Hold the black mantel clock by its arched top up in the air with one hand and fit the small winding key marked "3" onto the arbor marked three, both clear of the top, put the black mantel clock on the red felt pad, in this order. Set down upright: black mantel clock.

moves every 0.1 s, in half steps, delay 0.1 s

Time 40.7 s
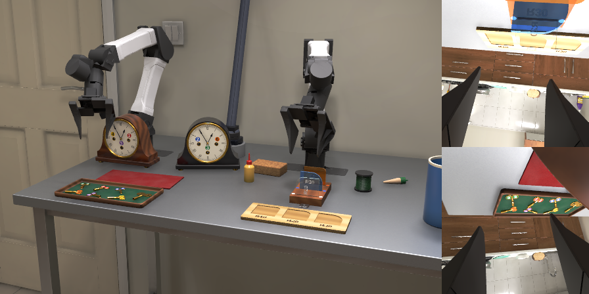C515 R404599650500578438599506509075 L554600594461571441583499444075

hold
R496492491500502500500 L491494504500504500500
R493480476500504500461 L476484511500508500500
R488460455499508498500 L457472522502516499500
R487446439499510498500 L443464534502522499500
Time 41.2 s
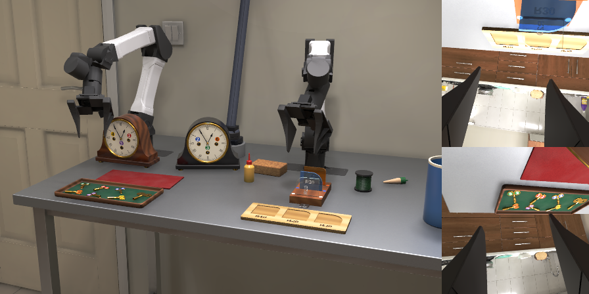C515 R403596646499578438600506506051 L550598596458572444580499440075

R489452420498514497500 L429460551502530499500
R492476404498518497500 L419460570503536498500
R501516405499520496500 L412458587503542498500
R507552422501518494500 L411460597503544498500
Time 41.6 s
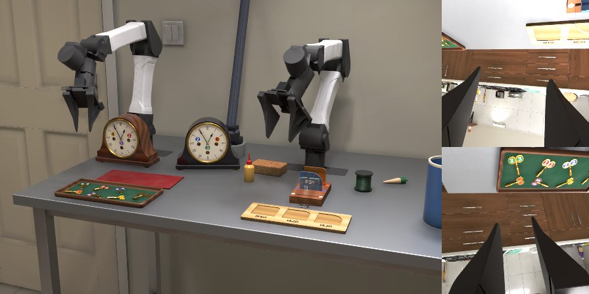C515 R401591628494577437600504495036 L534590609446573458562500421075

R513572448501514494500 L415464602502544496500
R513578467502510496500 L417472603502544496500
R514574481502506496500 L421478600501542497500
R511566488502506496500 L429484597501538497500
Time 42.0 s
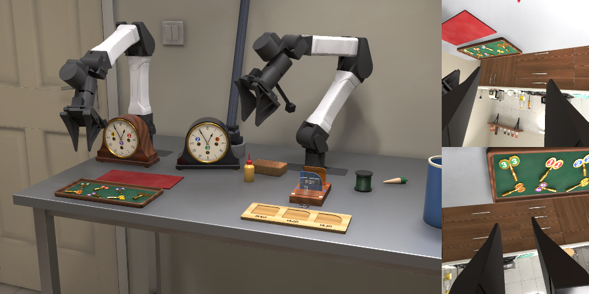C515 R404604620491578438599501487036 L518584629437575478534501406075

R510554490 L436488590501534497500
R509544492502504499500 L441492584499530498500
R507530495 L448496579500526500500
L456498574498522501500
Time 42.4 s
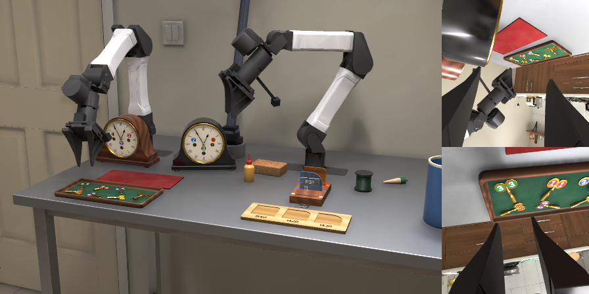C515 R405613619490578439599500485036 L507583646435576492513501401075

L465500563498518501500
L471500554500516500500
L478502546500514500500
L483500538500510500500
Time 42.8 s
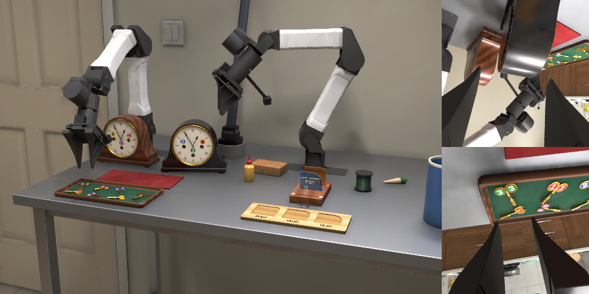C515 R405613619490578439599500485036 L501584657435576499502500400075

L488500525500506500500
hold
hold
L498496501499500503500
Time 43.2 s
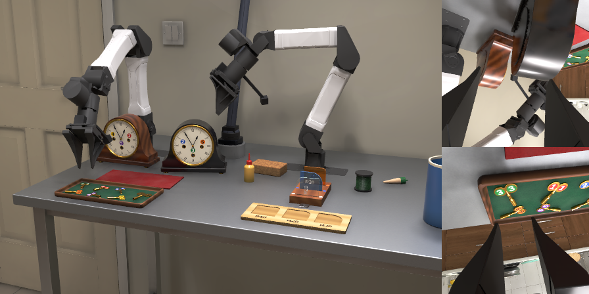C515 R405613619490578439599500485036 L500584660435576501499500400075

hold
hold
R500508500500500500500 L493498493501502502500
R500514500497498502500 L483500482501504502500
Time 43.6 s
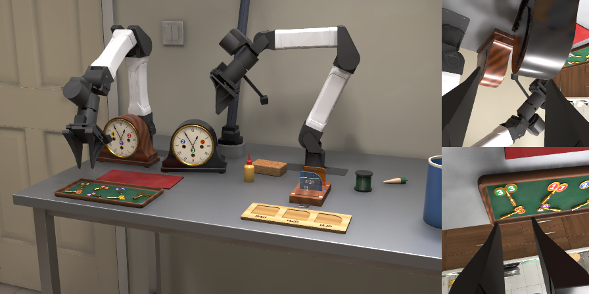C515 R405613619490578439599500484036 L500584660435576501499500400075

R502518499495496503500 L474502472501506502500
R500520500495496503500 L466504465502506503500
R501516497492496503500 L465506463502508503500
R499514496492496503500 L469508465502508503500
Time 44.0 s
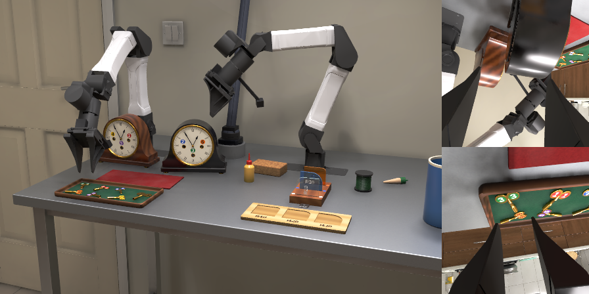C515 R405617619490576435599502487036 L495585654434575505494502400075

R499514498493496505500 L474508472502506503500
R497512499495496503500 L478506479502506503500
R496510501497498502500 L485504486
hold
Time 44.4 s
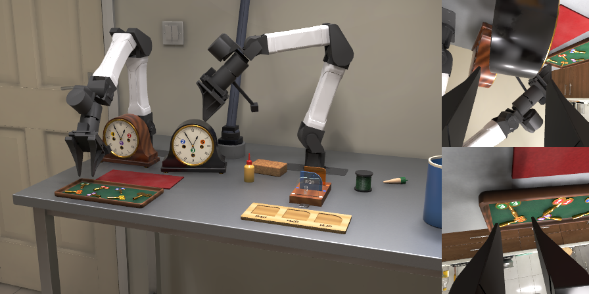C515 R404619618490573433599503489036 L491587650434575508491503400075

R500502500
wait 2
R498508501 L489506502501500502500
R498514501 L477516506504498502500
R497520502 L470528506
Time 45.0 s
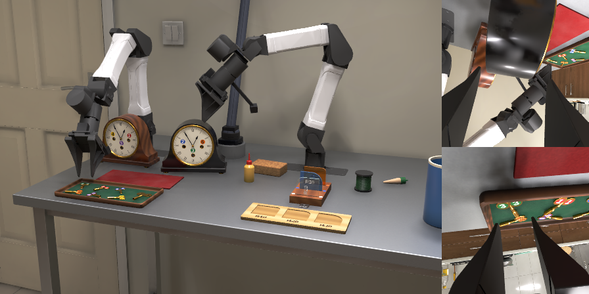C515 R404619618490573432599504489036 L489587650433574508491503400075

R497520502 L468538507503500501500
R497518502 L470540506
R498516501 L473538504
R501516502 L478530503
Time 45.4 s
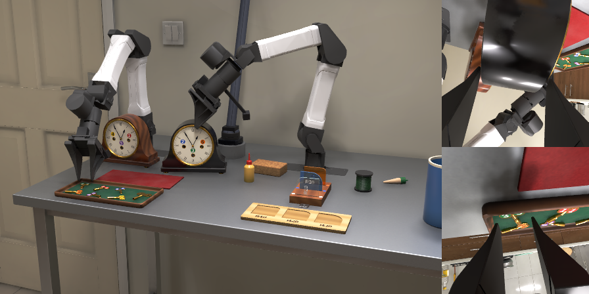C515 R404622618490573432599504489036 L483594651433573509492505400075

R501516502 L482526502
L489518502
hold
hold
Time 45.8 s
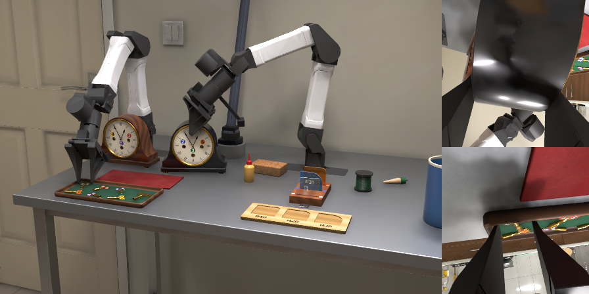C515 R404624618489572432599504489036 L481598651433573509491505400075

R501508504502500499489 L500504500500500500460
L498504501500500500460
L500504500499500498460
L501504497499498498490
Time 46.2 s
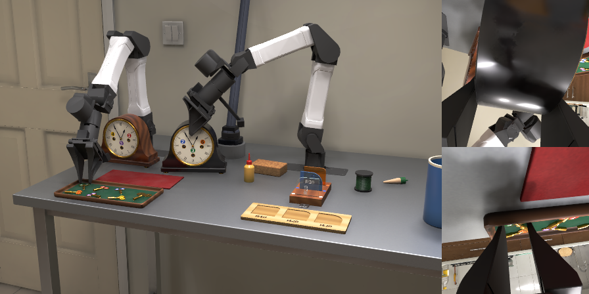C515 R404624618489572432599504489025 L480598651433573510491505401067

L500504500500498500490
L501504497500498500490
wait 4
R501490502
R501476502502498499509
R499468498500490500500
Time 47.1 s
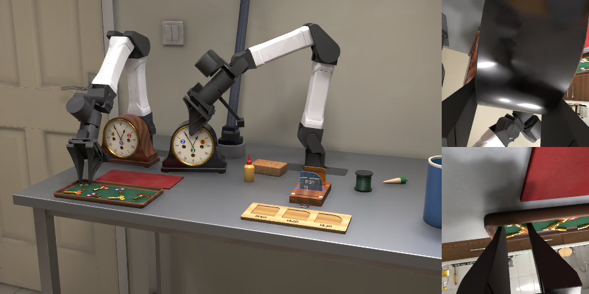C515 R404623618490573432599503489027 L481598651432573510491505401067

R499470491500480500500
R497474488498476501500
R497478488498476501500
R500486493500478500500
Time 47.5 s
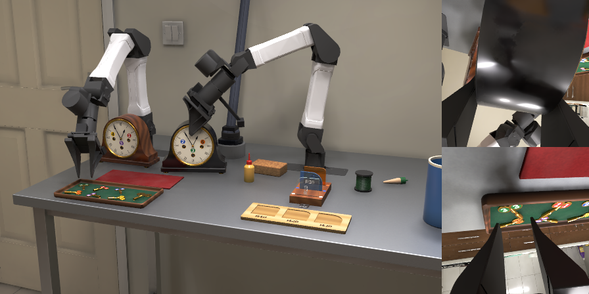C515 R404618617498573432600504501034 L481598651432573510491505401067

R499492496502480499500
R499496496502484499500 L499504498
R498496497500488500500
hold
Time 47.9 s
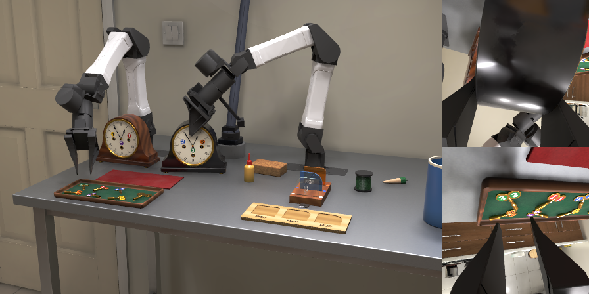C515 R404616616507573432599503514034 L480598651432573509491505401067

hold
hold
R497514499
R497528499502498499500
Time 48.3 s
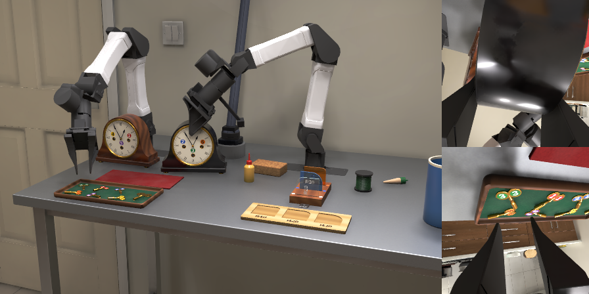C515 R403617616508573432599504516034 L481598651432573510491505401067

R498538501
R498538501
R499534503
R499526503
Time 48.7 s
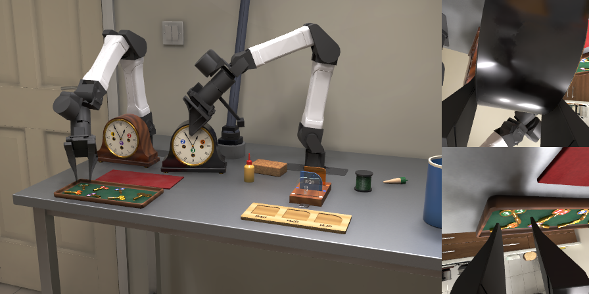C515 R403623616509573433599503516034 L481598651432573510491505401067

hold
hold
hold
R499506503500500500491
hold
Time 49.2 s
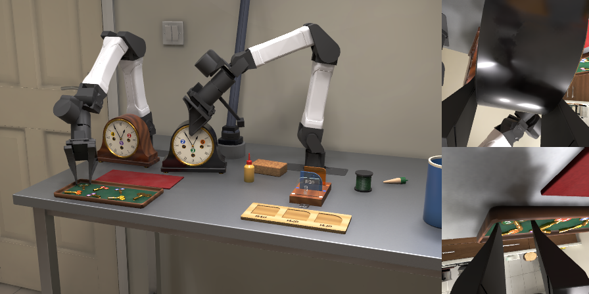C515 R403624616508573432599504516034 L481598651432573510491505401067

hold
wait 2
R501506504502498499496
hold
hold
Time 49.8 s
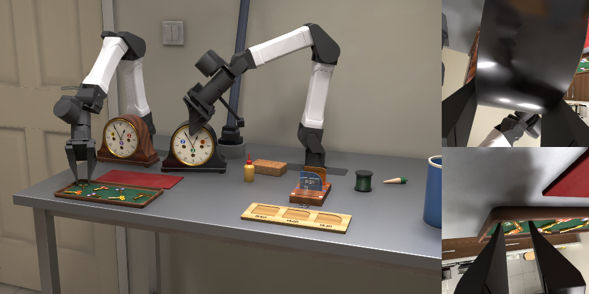C515 R403624616509573432598504517029 L481598651432573510491505401067

R503486501 L489480498500500507500
R506468498503498501492 L478454500500500514500
R521446498498486504500 L466420499500500524500
R542436498492470510500 L450384498499502537500
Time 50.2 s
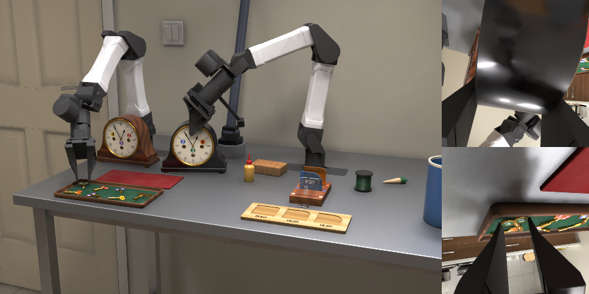C515 R404621616509574433598504518029 L481597652433574510491506401067

R564436502487452516500 L438352501498510550500
R578444507482440520500 L430328504496518561500
R587456513480434521500 L437326507494528565500
R591468520479432522500 L448336509492538566500
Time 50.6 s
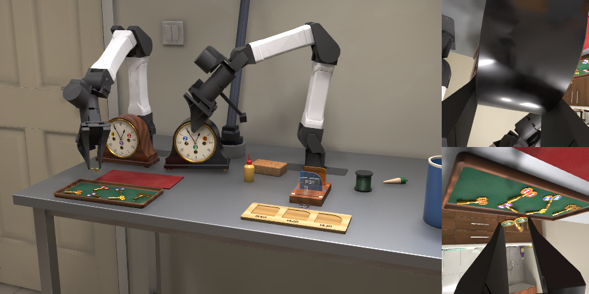C515 R416610616524569432586517548029 L482592653435574516485507401067

R592474524478432520500 L461348510492542563500
R590476528475432520500 L465356509493544561500
R588476529472432519500 L466362511493544558500
R586476533469432519500 L467366513495546559500
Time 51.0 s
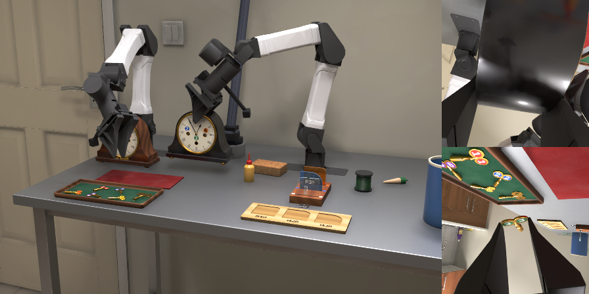C515 R434604621545563437553538576029 L487587655438571533460507409067

R585478536467434515500 L467368513493546561500
R583478540467436513500 L469370514493546561500
R580480542466442511500 L470372516495546559500
R575480543468446510500 L472378516496546558500
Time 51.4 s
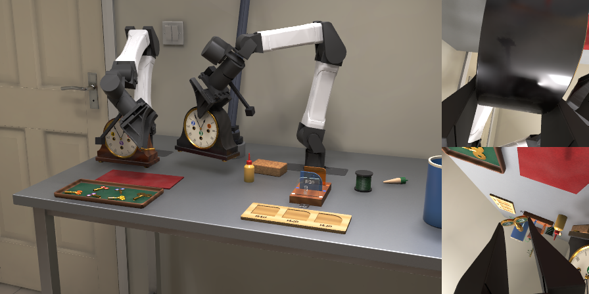C515 R450600628564556448513559580029 L493583657446568549437505423067

R571480544470452509500 L472386516498544554500
R564480544472456505500 L472396516499540552500
R557482544473460504500 L471402518499536549500
R553486542478464503500 L471408518501532548500
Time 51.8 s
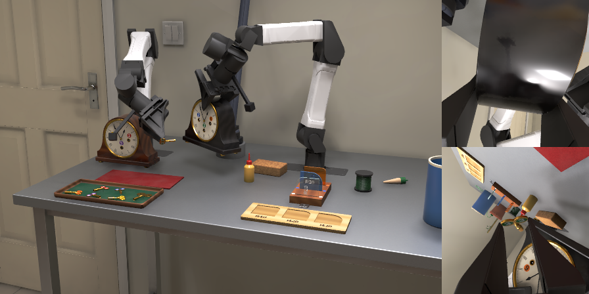C515 R463596636576550459486574566029 L497578658456567560420502440067

R549488539479470502500 L468410517504526548500
R542490537484474501500 L465414517506522547500
R534494532487480499500 L462418516
R526494524490484500500
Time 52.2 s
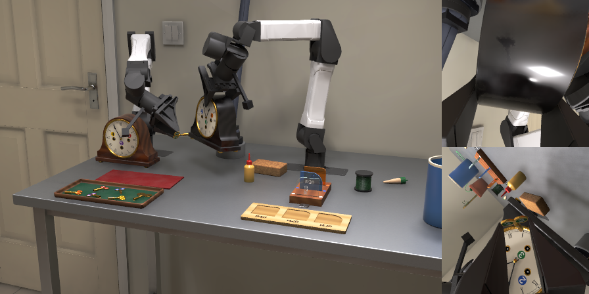C515 R472594643583547469474581552029 L499576659463567565413499451067

R516498516
R507498507497494499500
hold
hold
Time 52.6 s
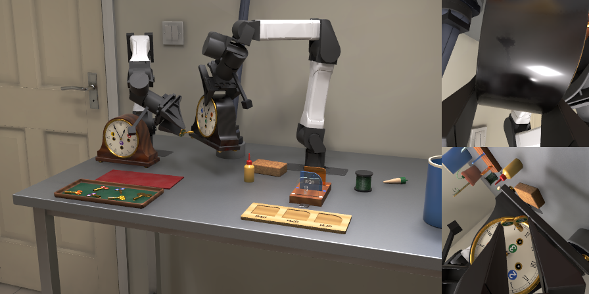C515 R474593645584546472471583548029 L499576659463567565413499451067

R509496506493498497500
R515492511487500495500
R519488514483500492500
R519486514480500492500
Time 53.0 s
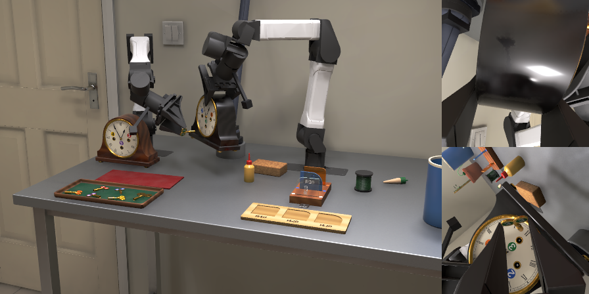C515 R476592646585542469473586543029 L499576659463567565413499451067

R522486514480500492500
R523490516485498493500
R525494515492498496500
R521498513496500498500
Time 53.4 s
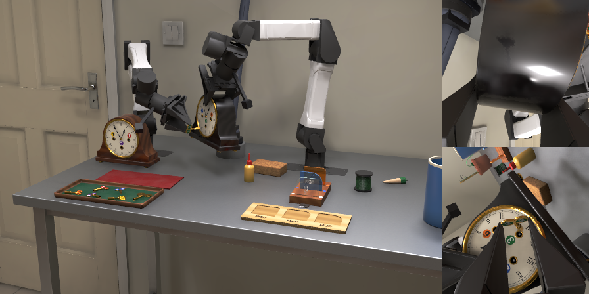C515 R480590649587535466477591533029 L499576659463567565413499451067

R513500508
hold
R503500501
hold
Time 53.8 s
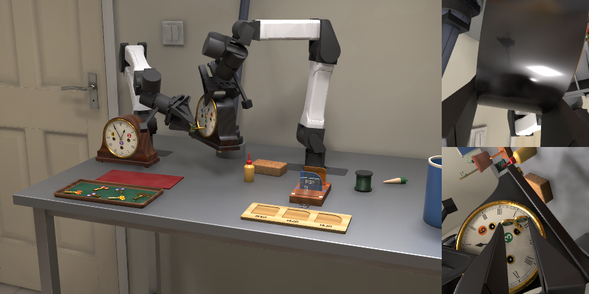C515 R482590650587534465477592533029 L499576659463567565413499451067

hold
R500496500499502498500
R502492499498502497500
R502492499498502497500
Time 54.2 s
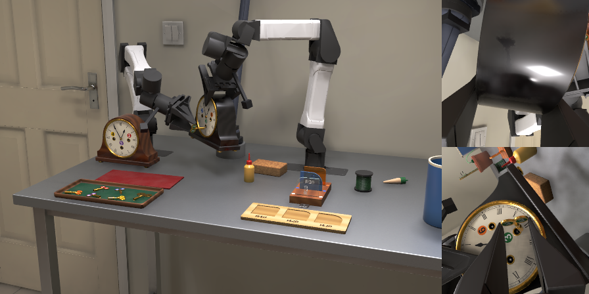C515 R482590650587534464478592533029 L499576659463567565413499451067

R502494499498502497500
hold
hold
R503496501499502498500
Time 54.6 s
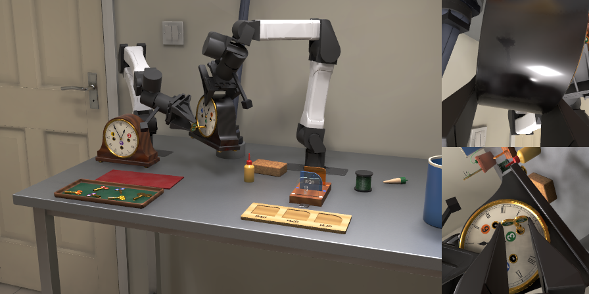C515 R483589650587532463480593532029 L499576659463567565413499451067

R504494502
hold
R504498502499500498500
R504500502
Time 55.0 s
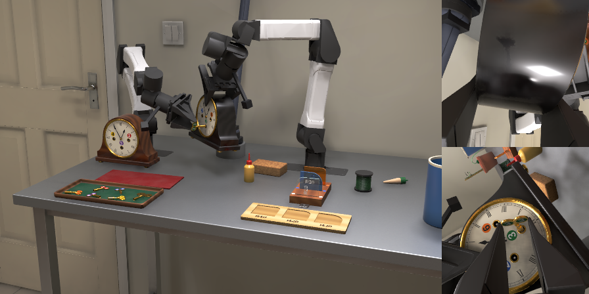C515 R483588651587531463480593532029 L499576659463567565413499451067

R507500503
R507500503
R507498503
hold
